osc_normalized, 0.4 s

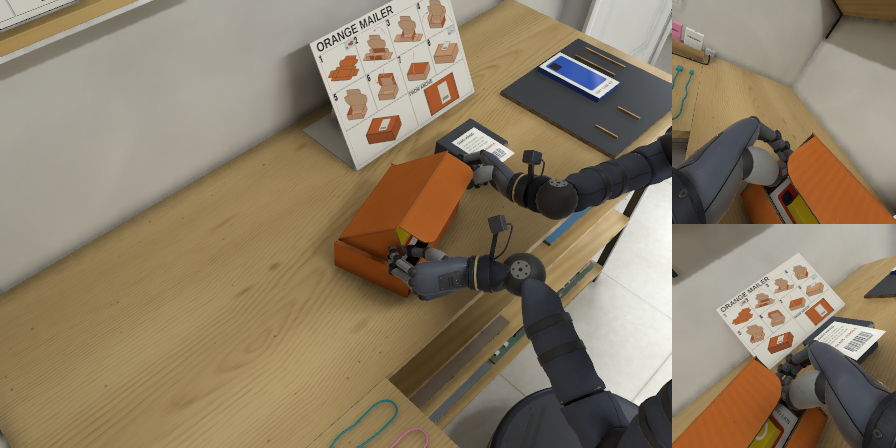R 547 -146 963, 86 35 -37, 38 -93 0, 0, tips 16 40 124, 24 57 126, 6 55 124, -10 43 56, -22 42 51. L 558 78 963, 82 -43 -37, -46 -89 0, 0, tips 16 -39 124, 23 -55 125, 9 -55 125, -10 -43 56, -22 -42 51. Base. Camera 347 742 1855, 29 -58 -76, -89 -45 0

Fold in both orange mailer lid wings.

[0.000, 0.000, 0.000, 0.000, 0.000, 0.000, 0.99, -0.015, -0.094, 0.042, 0.015, 0.047, 0.020, 0.004, 0.048, 0.023, 0.000, 0.000, 0.000, 0.000, 0.000, 0.000, 0.000, 0.000, 0.000, 0.000, 0.000, 0.000, 0.88, -0.013, 0.168, 0.062, 0.014, -0.096, 0.028, 0.027, -0.107, 0.043, 0.000, 0.000, 0.000, 0.000, 0.000, 0.000, 0.000, 0.000, 0.000]
